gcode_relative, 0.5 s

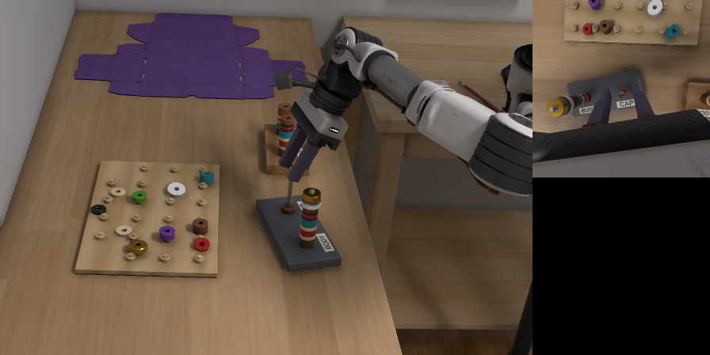R 640 72 106, 38 17 -91, 42 -91 1, 35. Base. Camera 570 1344 866, 7 -85 -52, -99 -12 6

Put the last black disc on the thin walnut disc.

G91 G1 X65.9 Y12.4 Z54.1 A-0.1 B-0.1 C-3.2 S34.7
